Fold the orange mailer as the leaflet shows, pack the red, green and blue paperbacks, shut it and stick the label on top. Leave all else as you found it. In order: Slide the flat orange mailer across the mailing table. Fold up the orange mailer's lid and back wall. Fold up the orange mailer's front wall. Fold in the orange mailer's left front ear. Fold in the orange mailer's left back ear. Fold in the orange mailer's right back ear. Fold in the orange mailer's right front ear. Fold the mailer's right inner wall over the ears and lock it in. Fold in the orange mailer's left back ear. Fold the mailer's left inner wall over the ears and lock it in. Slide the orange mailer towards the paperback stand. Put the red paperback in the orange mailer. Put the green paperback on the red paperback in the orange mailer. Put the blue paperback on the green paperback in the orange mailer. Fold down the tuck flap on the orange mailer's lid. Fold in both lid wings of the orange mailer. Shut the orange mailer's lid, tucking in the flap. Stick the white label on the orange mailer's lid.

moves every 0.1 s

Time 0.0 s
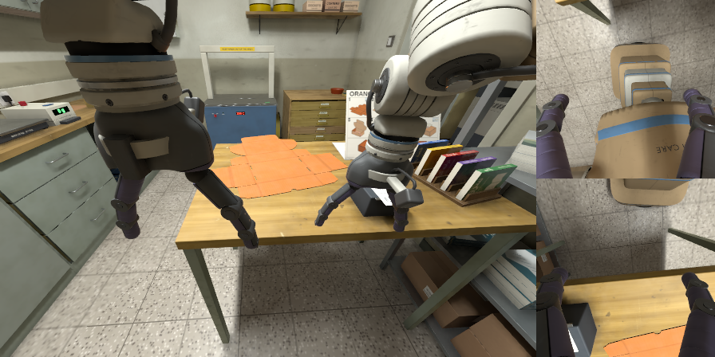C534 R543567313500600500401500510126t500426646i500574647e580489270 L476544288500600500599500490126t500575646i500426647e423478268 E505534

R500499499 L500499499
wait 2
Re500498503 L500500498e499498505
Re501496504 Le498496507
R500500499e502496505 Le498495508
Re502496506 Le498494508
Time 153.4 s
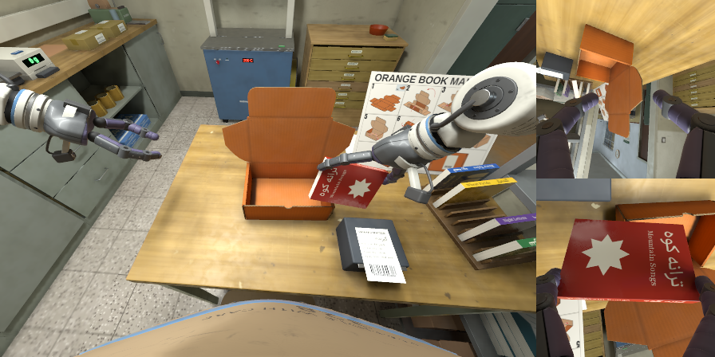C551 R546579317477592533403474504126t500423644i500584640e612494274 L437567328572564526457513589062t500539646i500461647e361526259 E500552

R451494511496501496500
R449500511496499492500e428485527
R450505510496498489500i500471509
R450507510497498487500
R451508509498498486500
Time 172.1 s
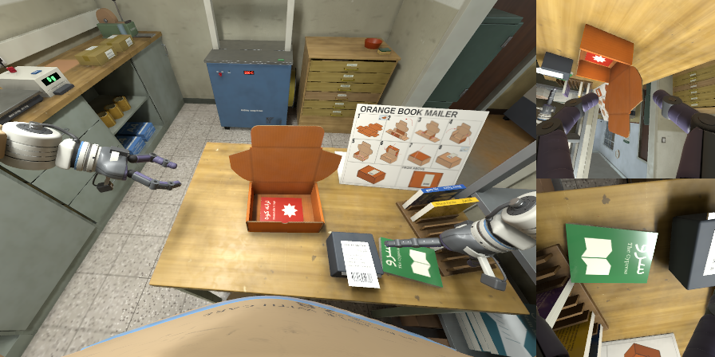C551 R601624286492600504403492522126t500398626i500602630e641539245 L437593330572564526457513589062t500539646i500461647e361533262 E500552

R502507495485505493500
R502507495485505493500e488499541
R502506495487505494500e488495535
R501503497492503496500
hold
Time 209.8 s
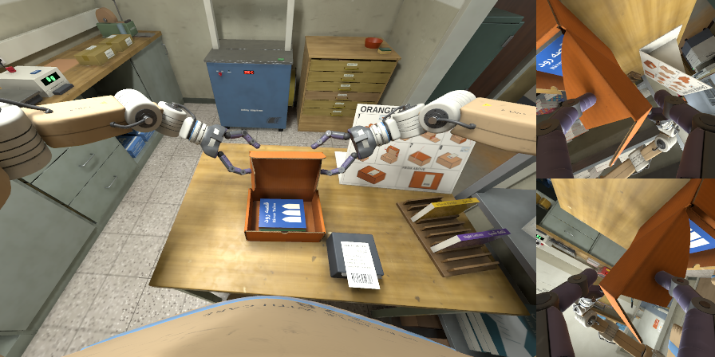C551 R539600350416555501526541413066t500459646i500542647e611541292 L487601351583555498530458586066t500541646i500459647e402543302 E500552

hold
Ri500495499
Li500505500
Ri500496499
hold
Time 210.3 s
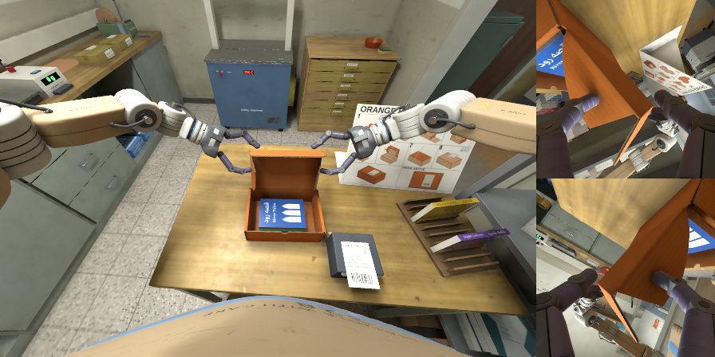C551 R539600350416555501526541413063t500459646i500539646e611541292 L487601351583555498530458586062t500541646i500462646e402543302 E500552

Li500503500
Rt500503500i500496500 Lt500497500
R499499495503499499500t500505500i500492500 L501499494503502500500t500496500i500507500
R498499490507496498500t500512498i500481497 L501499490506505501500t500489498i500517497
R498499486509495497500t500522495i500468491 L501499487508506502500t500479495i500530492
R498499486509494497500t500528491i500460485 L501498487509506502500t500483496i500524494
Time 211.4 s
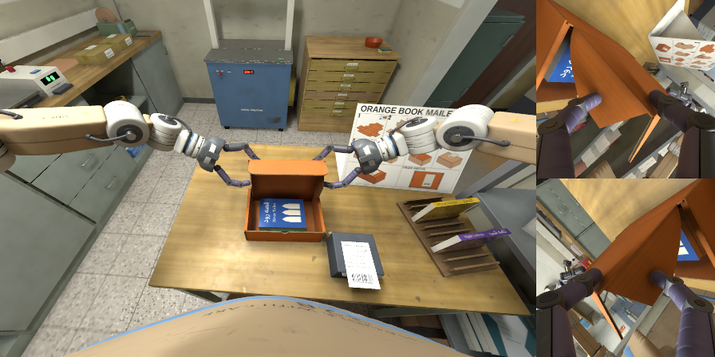C551 R538601335416555503540565436058t500464647i500538648e621539285 L487602337583555498544435562054t500534647i500463648e393540298 E500552

R499508467513491506500t500506499i500494499e514510484 L498508467513509493500t500494499i500508499
R499513467513492505500t500510498i500484497e512510485 L499513467512509495500t500494498i500514497
R499516468512493503500t500510498i500482497 L499516468511507496500i500514497
R499520470510494502500t500507498i500489498 L499520469510506498500t500494499
R499521473508495501500t500507498i500494499 L499521473509505499500t500493499
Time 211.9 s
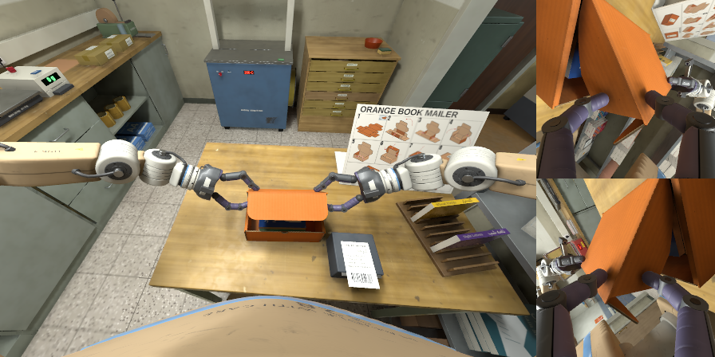C551 R538611320413549503543579457038t500472645i500526646e628545276 L487611321587550497546421540039t500529645i500474645e386546293 E500552

R499515482505497500500t500506499i500495500 L499515482505503499500i500506499
R500505492502499500500
Rt500505500 Li500506500
Ri500495499 Lt500496500
R499499498t500503500i500498500 Lt500495499i500505499
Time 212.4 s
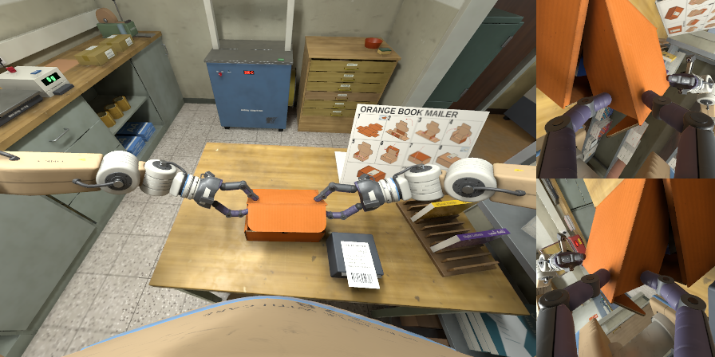C551 R538613316413549503544581461033t500475646i500525646e628546275 L487614318587549497546420537033t500526645i500476646e385549291 E500552

Lt500497500i500502500
Lt500497500i500503500
Rt500504499i500497499
R500499498497502499500t500502500i500498500 L499499498498498501500t500498500i500502500
R501499496491505497500t500499500i500499500 L497499496492495503500t500501500i500499500
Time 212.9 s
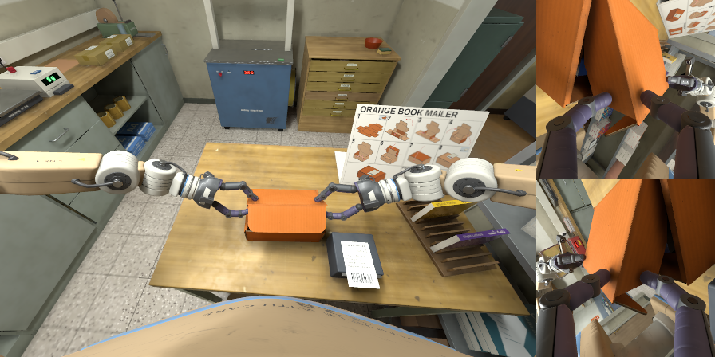C551 R538614316413550503544579457033t500475646i500524646e629546275 L486614318586550498547421540032t500525646i500476646e385549291 E500552

R502498495487508496500t500498500i500502500 L496498494487492505500t500507500i500493500
R503498494485509495500t500496500i500505500 L496498494485491505500t500508500i500491500
R502498494485509495500t500500499i500502500 L497498494485491505500t500509500i500490500
R502497494484509495500t500499500i500503500 L497497494485491506500t500505500i500492500
R501495494485508494500t500494500i500508500 L497495494485492507500i500494500
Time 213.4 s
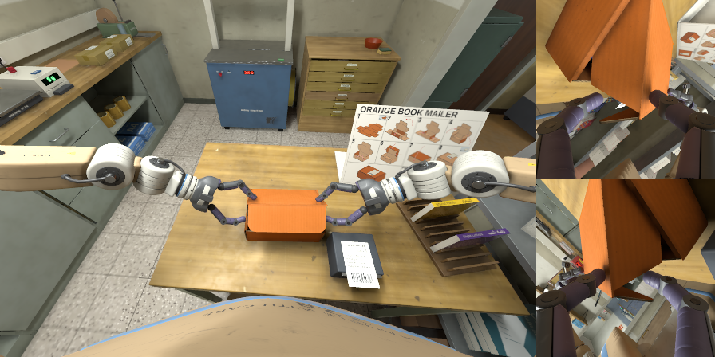C551 R539613314419558501541559430043t500469646i500528646e630544274 L484613315581558496545441567053t500535646i500465646e384546291 E500552

R500493494485507492500t500494500i500509500 L499493494485493509500i500498500
R499492494484505491500t500494499i500507500 L500491494485495510500t500501500
R499491494484505491500i500503500 L501491494485495509500
R499490495485505491500 L500491495485495509500t500501500
R498490494485505492500t500501500 L500491494485495509500
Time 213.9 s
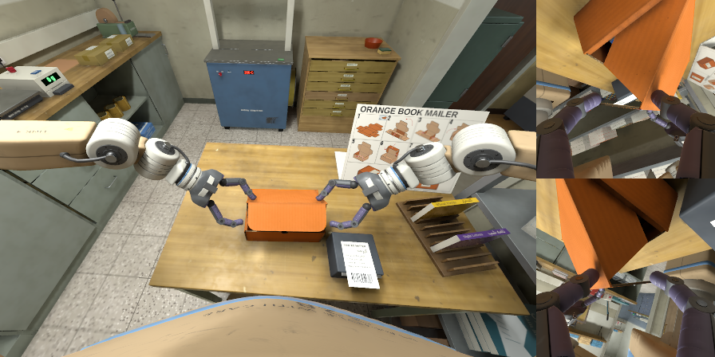C551 R539609311428569491539529412057t500462646i500536646e627539278 L484609312571569487544471585057t500537646i500464646e388540295 E500552

R498491494485505492500i500501500 L500491494485495510500t500501500i500499500
R499492495485505491500 L500491494485495510500e516485511
R493493496487506493500t500503500i500496500e486491515 L507494495488494507500t500497500i500504500e516492509
R480498500493509498500t500506500i500491499e488499512 L520499499494491502500t500493499i500509499e515504508
R475505503502508502500 L523506502502491498500i500508499e510512506
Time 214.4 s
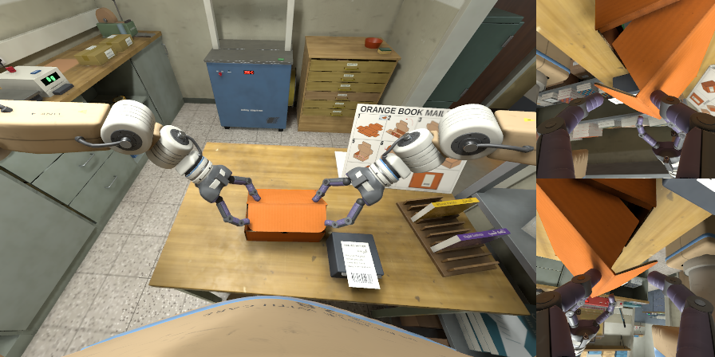C551 R534607310433573485528507404049t500465646i500531646e621535284 L489608311565573482534493594050t500535646i500469646e395535299 E500552

R485512504510504503500t500501500i500498500 L514512504510496496500t500498500i500502500e503513502
R494517506516500504500t500497500i500506501 L506517506515500496500t500503501i500494501
R498520509518497504500t500496500i500509501 L501521509517503496500t500505501i500493501
R499523507515497503500t500498500i500505500 L500523506515504496500t500502500
R501523498509499502500i500503500 L498522498509501497500
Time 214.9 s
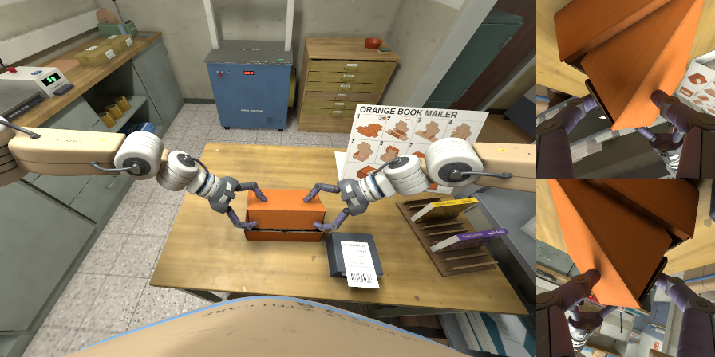C551 R531619314429570502529532410057t500463646i500536647e622543283 L492619315571571498535468588057t500537646i500463646e395544299 E500552

R502517490501502501500t500502500i500496500 L496517490501498499500t500496500i500505500
R503506486491504498500t500509499i500485498 L495506486491496502500t500491499i500514498
R503497488485505497500t500507499i500489498 L495498488485495504500t500492499i500510499
R502495494483506497500t500501500i500502500 L497496494483493504500t500499500i500498500
R501496499483508496500i500507501 L498496499483492504500i500494501
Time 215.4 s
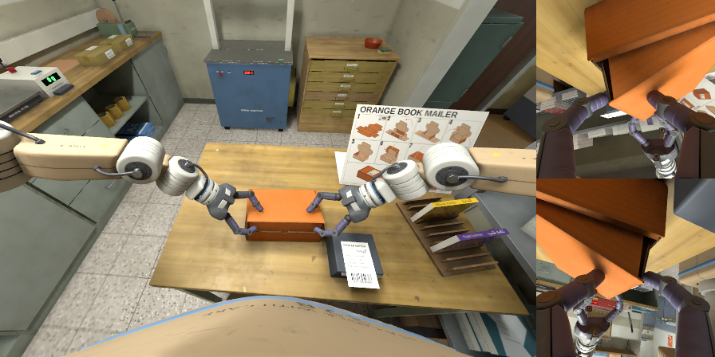C551 R533621309431572494521512403045t500467645i500529646e622545283 L491621311568573490527488596046t500533646i500471646e395546298 E500552

R501496501484509496500t500497501 L498496501484491504500i500494501
R501496501484509497500t500499501i500502501 L498497502484491504500
R501497501484508497500 L498497501484492504500
R500497501485508496500t500501500 L499497501485492505500t500499500
R500498502487508496500 L499499502487492505500
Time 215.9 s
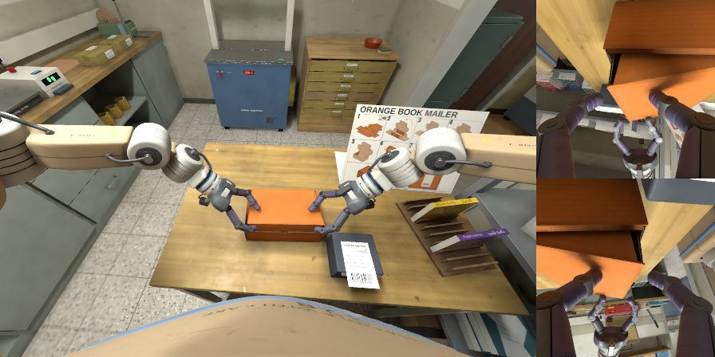C551 R534620310434573484505482402051t500466646i500533647e618544287 L490620312564574480511518598051t500534646i500467647e399545300 E500552

R500503506494507495500t500499500i500502500 L499504506494493505500t500502500i500498500
R499511513505504492500t500498500 L501511512505496507500e513497506
R498516514513502491500e491499508 L501517513513498508500e514496506
R498518509517501494500t500498500e498504501 L501518509517499505500t500503500
R499514503515500497500e503505497 L500514503516500502500
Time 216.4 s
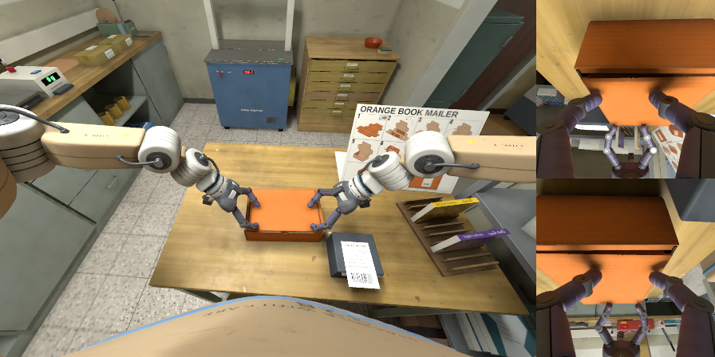C551 R533627316442581499497497400054t500465646i500535647e615544289 L490627317558582495504503600053t500535646i500465647e403544302 E500552

R500507499508500499500 Lt500503500
R500501499t500498500
Lt500503501
hold
R500494499t500497501 L500495499
R500483499 L500484499t500504501
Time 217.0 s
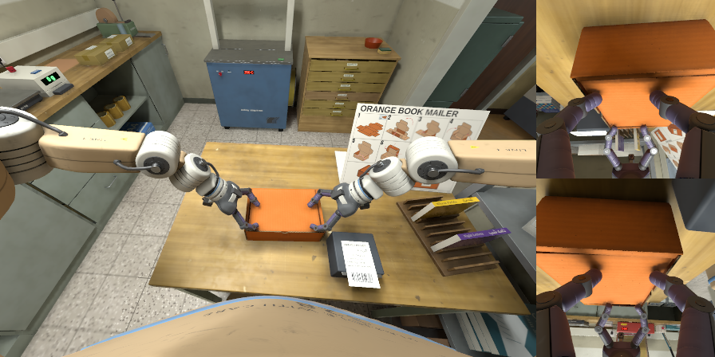C551 R534627317442582503497502400054t500464646i500535647e616544289 L490627318557582499504499600055t500537646i500465647e402545302 E500552

R500477496503499501500t500511500i500489500 L492474501500497499500t500489500i500511500
R502481489509495504500i500488500 L475473503499493497500i500512500
R502486485514493506500t500513500i500488500 L462476504498491494500t500487499i500512500
R502489484515492506500t500504499i500495499 L458477505498490493500t500487500i500512500
R503490485515492507500t500514495i500480493 L458478506498489494500t500487500i500512500
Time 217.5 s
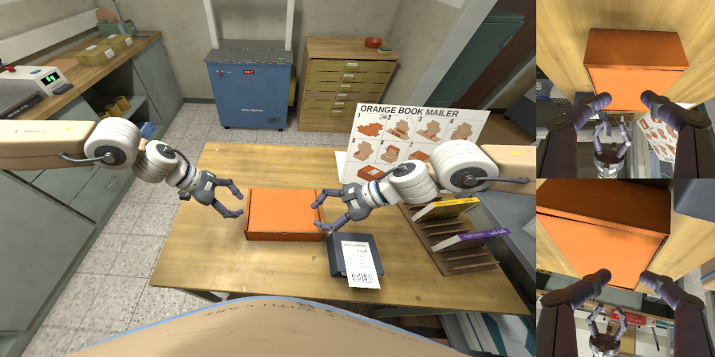C551 R535618312436576511505519402030t500476646i500523647e625542281 L477614320563578505491501600029t500523646i500478647e386539293 E500552

R504490485516492507500t500505499i500494499 L458477507498489494500t500493498i500510497e464492469
R504489485516492507500t500515495i500479492 L459477507498489493500t500496500i500503500e467490468
R503489485515492507500t500498502i500501502 L460478507498490493500t500491497i500512496e471494469
R503490485515491507500t500496502i500507503 L459478507497489494500t500480492i500526488
R503490486515491507500i500512505 L460478506498489494500t500497499i500505499
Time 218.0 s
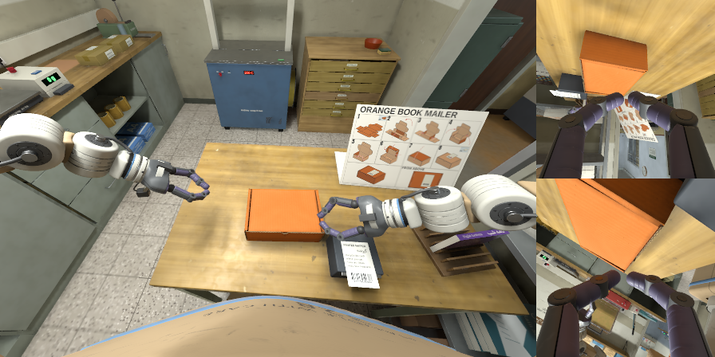C551 R536613305425563521516548414011t500484644i500511644e634546266 L454603325569570516470507595000t500507643i500495643e368537275 E500552

R504490486516492507500 L460478506498490494500t500506503i500492504
R504490485516492507500 L459478507498489494500
R504490485516492507500 L467481505498491495500
R504490485516492508500 L483490502
R504491486515492507500 Li500499500
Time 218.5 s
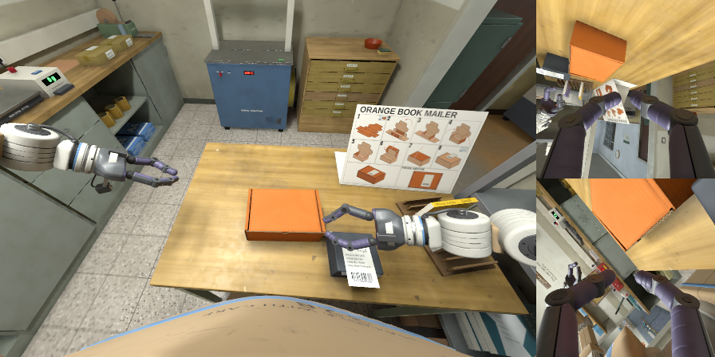C551 R538608298415545525519573435022t500481646i500519647e639547254 L437594329572564525457513589010t500513646i500487647e361536261 E500552

R504491487515492507500 L501499500
R504490486516491507500
R504489485516491507500
R503492488512494506500
R501496494506497503500
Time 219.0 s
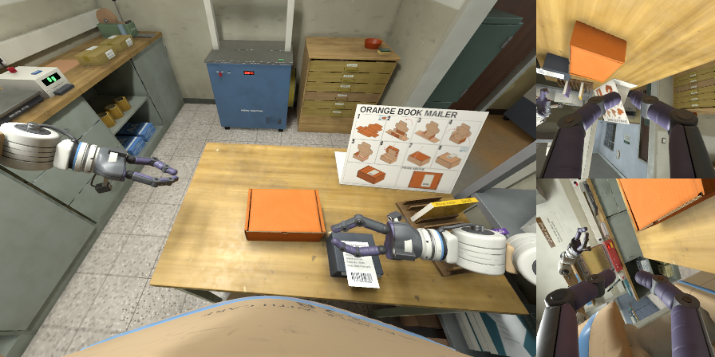C551 R540603291407528523518590460022t500481646i500519647e641547247 L437594329572565525457513589010t500513646i500487647e361536261 E500552

hold
hold
hold
B500500497
B499500487
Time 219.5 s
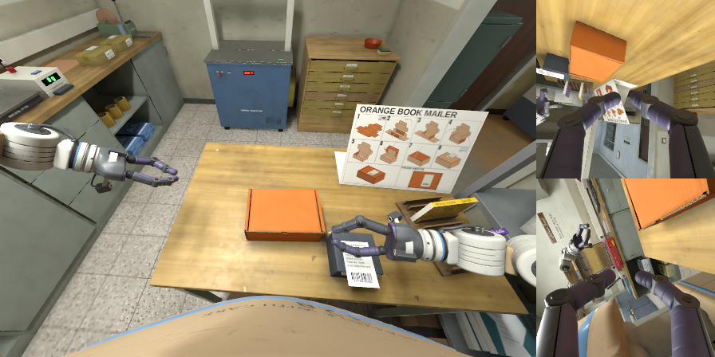C551 R540603291406527522517591461022t500481646i500519647e641547247 L437594329572565525457513589010t500513646i500487647e361536261 E500552

B497501473
B496502459
B495503446
B494503438
B494503430
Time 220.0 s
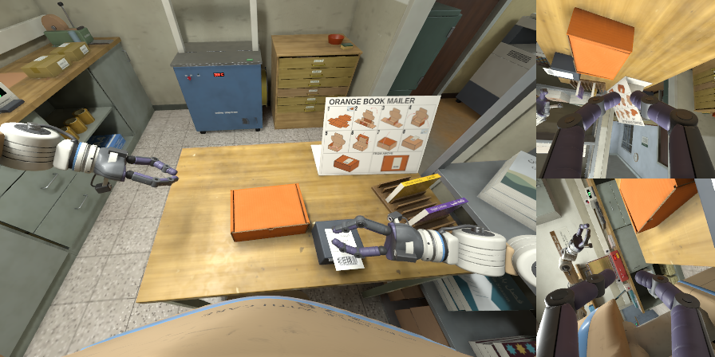C551 R540603290406527522517591461022t500481646i500519647e641547247 L437594329572565525457513589010t500513646i500487647e361536261 E500552

B494503429
B494503428
B494503435
B495502442
B495502452
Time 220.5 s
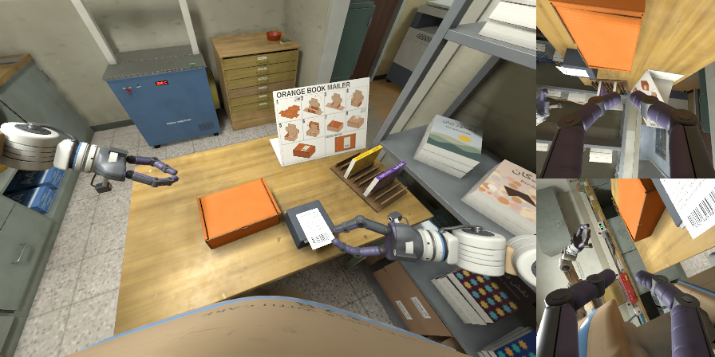C551 R540603291406527522517591461022t500481646i500519647e641547247 L437594329572565525457513589010t500513646i500487647e361536262 E500552

B497501466
B498501480
hold
hold
hold
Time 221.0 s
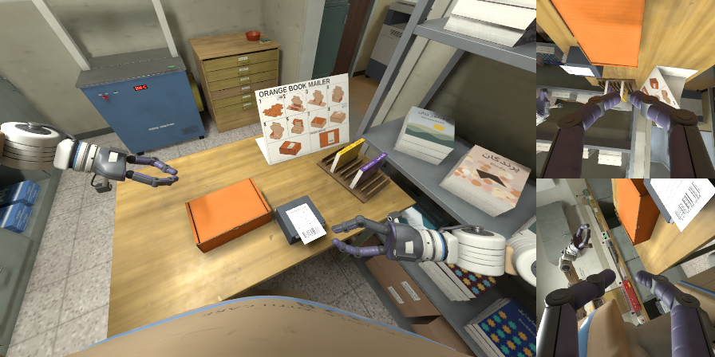C551 R540603291406527522517591461022t500481646i500519647e640547247 L437594329572565525457513589010t500513646i500487647e361536261 E500552

hold
R501511499
R502523500500499500500
R502528501
R502526500
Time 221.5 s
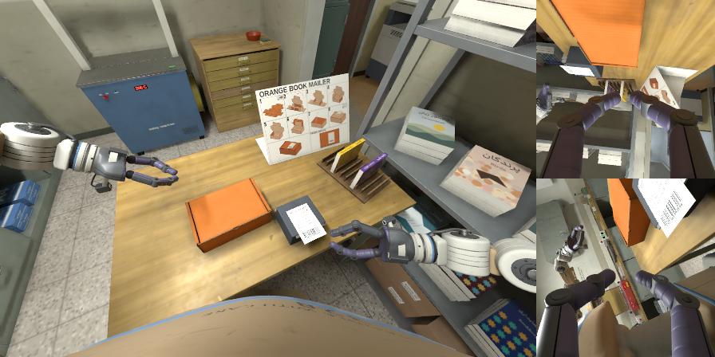C551 R540611291406527521518591461022t500481646i500519647e639551251 L437594329572565525457513589010t500513646i500487647e361536261 E500552

R501515499
hold
hold
R500499499
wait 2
R501499500
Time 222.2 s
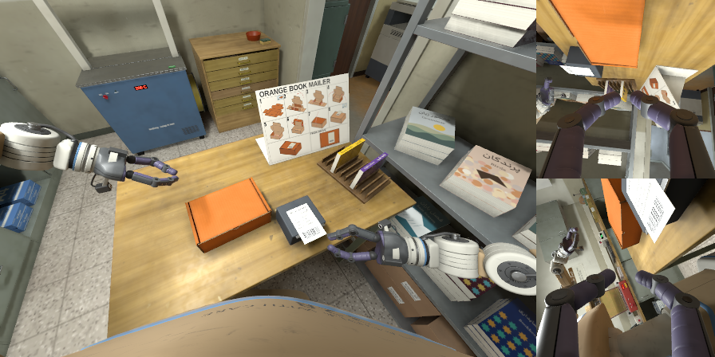C551 R540615291406527521518591461022t500481646i500519647e638553253 L437594329572565525457513589010t500513646i500487647e361536261 E500552

hold
hold
hold
R498518503
R495536508
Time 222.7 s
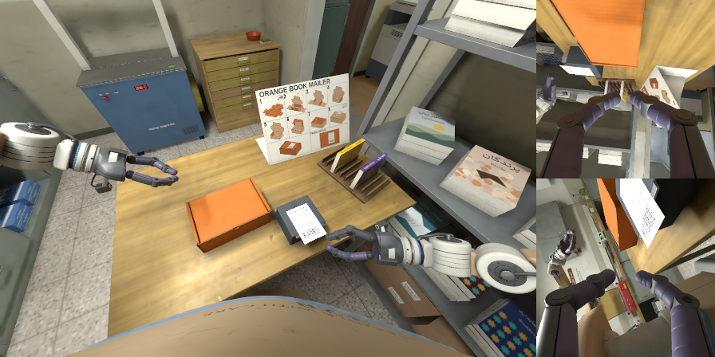C551 R540621293406527521518591461022t500481646i500519647e637555255 L437594329572565525457513589010t500513646i500487647e361536262 E500552

R492538513
R491531518
R491518519
R491505517
R495499509
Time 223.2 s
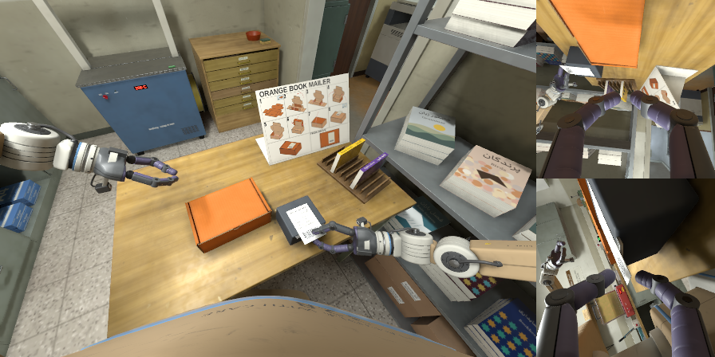C551 R535632302406527521517591461022t500481646i500519647e629566264 L437594329572565525457513589010t500513646i500487647e361536261 E500552

hold
hold
Rt500504500i500495500
hold
Rt500504500i500495500
Rt500504500i500495500
